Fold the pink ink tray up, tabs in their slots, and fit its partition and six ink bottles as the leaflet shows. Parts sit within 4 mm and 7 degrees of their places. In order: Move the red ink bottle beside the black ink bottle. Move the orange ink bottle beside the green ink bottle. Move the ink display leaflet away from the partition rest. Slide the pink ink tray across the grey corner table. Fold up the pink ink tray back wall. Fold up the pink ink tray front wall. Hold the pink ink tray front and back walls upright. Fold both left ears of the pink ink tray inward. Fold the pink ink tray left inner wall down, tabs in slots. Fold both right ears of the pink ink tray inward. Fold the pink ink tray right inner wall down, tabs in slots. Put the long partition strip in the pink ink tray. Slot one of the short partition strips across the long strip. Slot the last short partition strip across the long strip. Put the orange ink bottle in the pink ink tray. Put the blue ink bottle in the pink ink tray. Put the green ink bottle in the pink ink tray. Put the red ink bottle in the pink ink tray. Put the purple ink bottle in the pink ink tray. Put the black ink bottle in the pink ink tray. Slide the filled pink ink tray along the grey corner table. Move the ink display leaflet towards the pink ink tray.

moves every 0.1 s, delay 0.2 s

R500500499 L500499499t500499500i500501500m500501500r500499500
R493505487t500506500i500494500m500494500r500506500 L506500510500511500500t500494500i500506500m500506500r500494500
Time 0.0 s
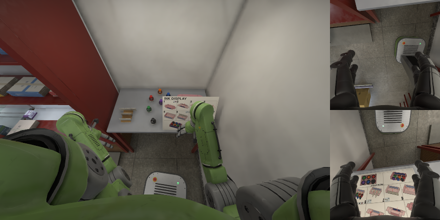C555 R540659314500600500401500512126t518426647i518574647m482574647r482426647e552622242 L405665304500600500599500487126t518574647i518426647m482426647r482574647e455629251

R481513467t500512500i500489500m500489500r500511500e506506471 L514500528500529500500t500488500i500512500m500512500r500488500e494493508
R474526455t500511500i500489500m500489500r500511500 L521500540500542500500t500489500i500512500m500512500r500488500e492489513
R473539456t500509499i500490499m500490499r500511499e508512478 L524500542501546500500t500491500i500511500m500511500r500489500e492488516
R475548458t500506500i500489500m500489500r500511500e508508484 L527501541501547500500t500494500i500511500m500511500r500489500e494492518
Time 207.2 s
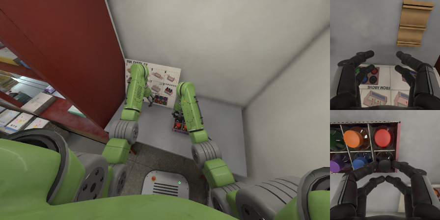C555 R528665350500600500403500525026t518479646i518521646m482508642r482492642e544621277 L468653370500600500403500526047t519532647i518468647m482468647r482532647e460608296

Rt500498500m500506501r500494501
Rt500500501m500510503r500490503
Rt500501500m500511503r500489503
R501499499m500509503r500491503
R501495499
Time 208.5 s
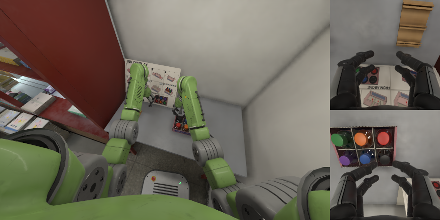C555 R528655351500600500403500525031t518476646i518524646m482523646r482477646e544615278 L468653370500600500403500526047t519532647i518468647m482468647r482532647e460608296

R508499485500461500500t500491500i500509500m500510500r500490500
R511500481500452500500t500486500i500514500m500514500r500485500
R512502482500451500500t500483500i500517500m500517500r500483500
R513504484500451500500t500482500i500518500m500518500r500482500
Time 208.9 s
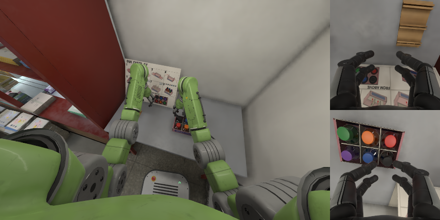C555 R529655348500600500400500499037t518473646i518526646m482526646r482474646e545615275 L468653370500600500403500526047t519532647i518468647m482468647r482532647e460608295

R513506485500451500500t500482500i500519500m500519500r500481500
R512506485500451499500t500482500i500519500m500519500r500481500
R511506485500453499500t500481500i500519500m500519500r500481500
R509506487500461499500t500481500i500519500m500519500r500481500
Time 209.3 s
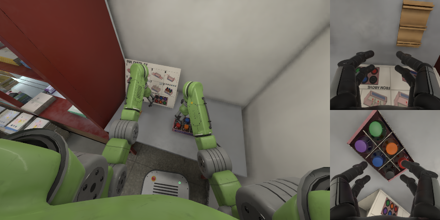C555 R534657342499600501424500435079t518452647i518547647m482547647r482453647e548613268 L468653370500600500403500526047t519532647i518468647m482468647r482532647e460608296

R506505490500471500500i500515500m500515500r500485500
R503502494499484500500t500493500
Rt500497500
Rt500499500m500501500
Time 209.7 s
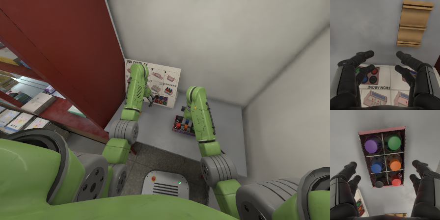C555 R538659337500600501470500405126t518428647i518571647m482571647r482429647e549613262 L468653370500600500403500526047t519532647i518468647m482468647r482532647e460608296

hold
R500500499
hold
R500506499501500500500t500506500i500495500m500494500r500505500
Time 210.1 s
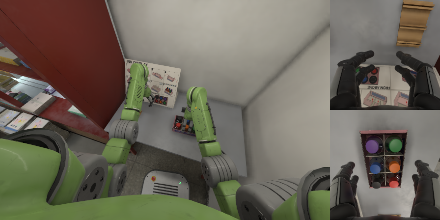C555 R538659336500600500475500403126t518426647i518574647m482574647r482426647e549612261 L468653370500600500403500526047t519532647i518468647m482468647r482532647e460608296

R501519499t500512500i500489500m500489500r500511500
R501530499t500512500i500489500m500489500r500511500
R501534499t500509499i500490499m500490499r500510499
R500527499t500506499i500497499m500497499r500503499
